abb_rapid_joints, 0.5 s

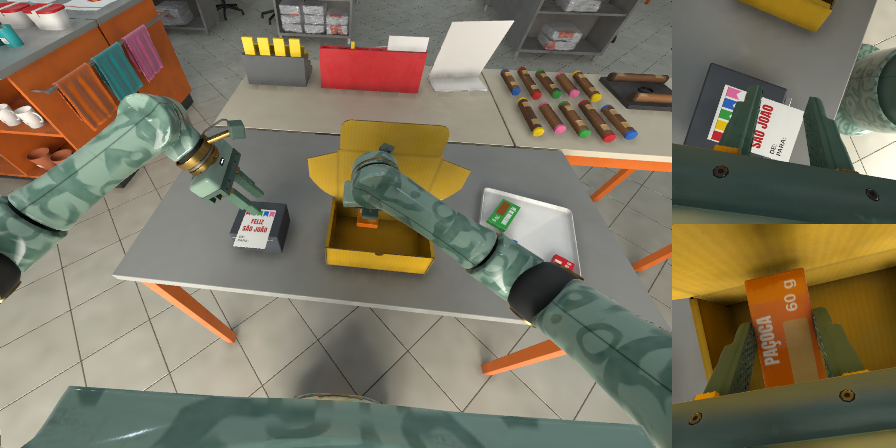R joints 50 12 -59 92 54 -113 -83, 540 -50 123, 49 -4 -87, -6 -100 1, 48. L joints 52 47 -46 100 115 -99 -14, 479 192 192, 4 -50 -87, -100 -9 0, 36. Torso joints 377. Base. Camera 126 5 604, 59 3 -81, 6 -100 0
T_ROB_R: MoveAbsJ [50.0,11.6,-58.9,92.1,54.4,-112.6,-82.6], vmax, fine, tool0;
T_ROB_R: g_MoveTo 47.6;
T_ROB_L: MoveAbsJ [52.5,46.6,-45.8,100.4,115.4,-99.4,-13.8], vmax, fine, tool0;
T_ROB_L: g_MoveTo 35.8;
Set_torso [376.9];
Set_base [0.0,0.0,0.0];

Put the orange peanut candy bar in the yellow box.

T_ROB_R: MoveAbsJ [50.4,10.8,-59.4,90.5,53.5,-110.6,-83.7], vmax, fine, tool0;
T_ROB_R: g_MoveTo 45.0;
Set_base [0.2,-0.1,0.0];
